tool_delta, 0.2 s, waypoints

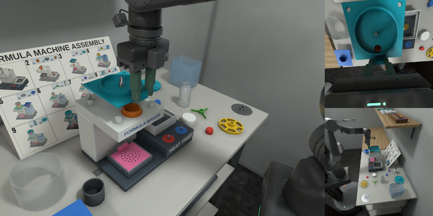R -22 256 458, 1 100 0, 65 -1 76, 31. Base. Camera 516, 5 54 84, 100 -9 0

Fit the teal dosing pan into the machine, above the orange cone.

R500500511500500500492 B500500500
